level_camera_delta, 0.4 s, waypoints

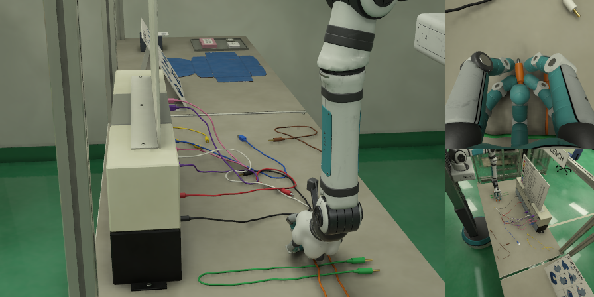R 182 702 1297, -12 65 75, 67 61 -43, 24, tips 0 -25 146, 23 -8 147, 9 10 145, 13 -17 93, -11 -3 144. Base. Camera 716, 0 35 94, 100 0 0

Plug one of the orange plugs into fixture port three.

R501502501500500500485t500500500i500500500m490490491r500500500l513505491
